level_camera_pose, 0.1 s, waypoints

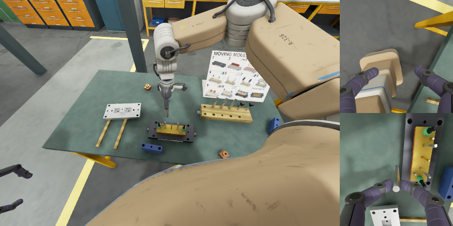R -11 466 366, 0 100 0, -11 0 -99, 8, tips 0 -13 145, 0 12 146. L -491 460 5, 0 100 0, -25 0 97, 58, tips 0 38 145, 0 -37 146. Base. Head -24 56. Camera 631, 0 83 56, 100 0 0
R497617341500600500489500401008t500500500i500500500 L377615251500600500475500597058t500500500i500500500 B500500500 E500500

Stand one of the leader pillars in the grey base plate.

R491616339499600501489500401000t500511495i500483493 L377615251500600500475500597057t500499500
